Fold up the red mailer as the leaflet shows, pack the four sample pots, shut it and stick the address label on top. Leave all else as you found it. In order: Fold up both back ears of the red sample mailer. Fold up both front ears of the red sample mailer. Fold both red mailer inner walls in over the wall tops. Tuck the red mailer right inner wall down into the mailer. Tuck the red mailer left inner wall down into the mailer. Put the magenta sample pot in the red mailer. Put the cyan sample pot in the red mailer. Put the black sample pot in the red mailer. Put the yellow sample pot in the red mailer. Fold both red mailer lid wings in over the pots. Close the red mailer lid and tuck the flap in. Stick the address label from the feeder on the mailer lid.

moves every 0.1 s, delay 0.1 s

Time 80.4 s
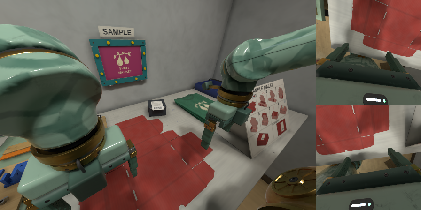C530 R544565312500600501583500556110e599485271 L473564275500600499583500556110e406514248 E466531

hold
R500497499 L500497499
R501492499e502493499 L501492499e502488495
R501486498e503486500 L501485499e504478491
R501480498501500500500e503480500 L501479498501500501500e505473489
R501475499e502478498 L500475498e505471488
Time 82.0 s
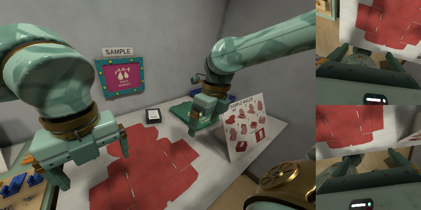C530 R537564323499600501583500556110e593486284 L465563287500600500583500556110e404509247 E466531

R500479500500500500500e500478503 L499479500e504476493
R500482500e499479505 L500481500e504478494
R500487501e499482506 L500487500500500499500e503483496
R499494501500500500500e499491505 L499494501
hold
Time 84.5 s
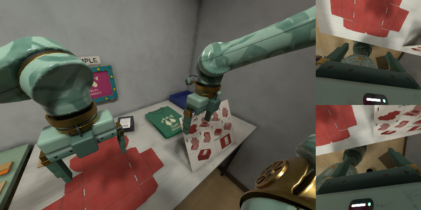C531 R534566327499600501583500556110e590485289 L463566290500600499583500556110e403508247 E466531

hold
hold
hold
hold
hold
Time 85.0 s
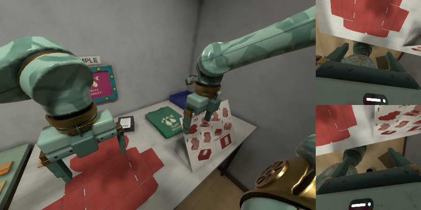C530 R534566327500600501583500556110e591485289 L463565290501600499583500556110e404508248 E466531

E505503
E526512
E558527
E589542
E605550
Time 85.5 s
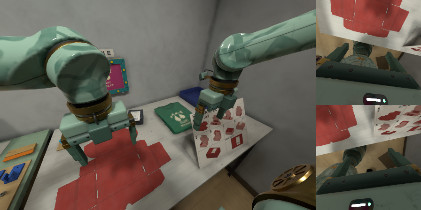C537 R558564315500600501595500533110e603483264 L479563298500600499594500533110e411506272 E481538

E602548
E579537
E546522
hold
hold
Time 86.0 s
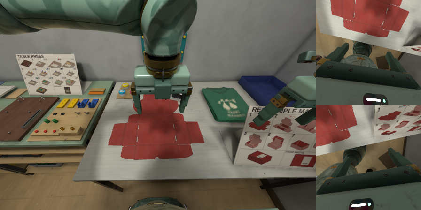C547 R582561292500600501600500500110e608480230 L502560302500600499600500500110e429503299 E500547

hold
hold
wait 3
L501500499499499499500
L503501497497498498500
L506502496495497496500e499502501
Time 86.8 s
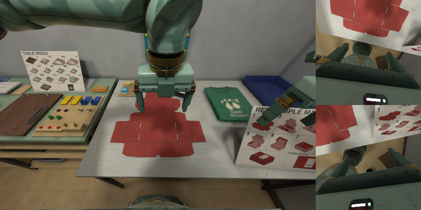C547 R582561292500600501600500499110e608480229 L503560301502600497600498501110e429504300 E500547

L510503495494495493500e497503501
L513504493491493491500e495507503
L516503491488491490500e495509504
L519502491486489488500e496509504
L522500491484486486500e493513505
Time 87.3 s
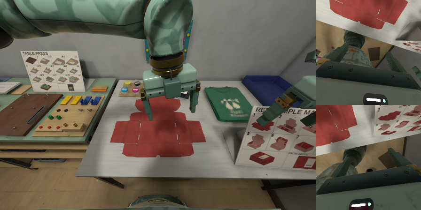C547 R582561292500600501600500499110e608480229 L511562297520596480597484518110e428507302 E500547

L526496492481483485500e492514505
L529492495478480483500e492515505
L532488499475476482500e491519506
L532484506473473483500e491521506
L532480516469469483500e490522505
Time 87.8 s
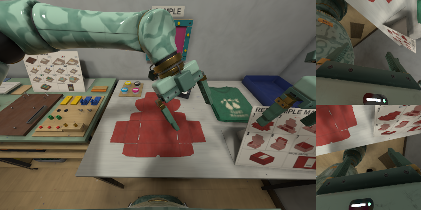C547 R582561292500600501600500499110e608480229 L527557296558571460574476563110e424516305 E500547

L530478528466466482500e488521504
L526479541463462483500e487522503
L518483554461460484500e488524503
L509490567459458485500e487526502
L497500579456455486500e486528501
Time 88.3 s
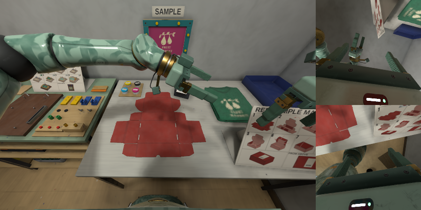C547 R582561292500600501600500499110e608480229 L539547321595525483511524596110e419527306 E500547

L483515587454453487500e487527500
L469533589453451489500
L455548586452450490500
L444557576451450489500
L437558564451451487500
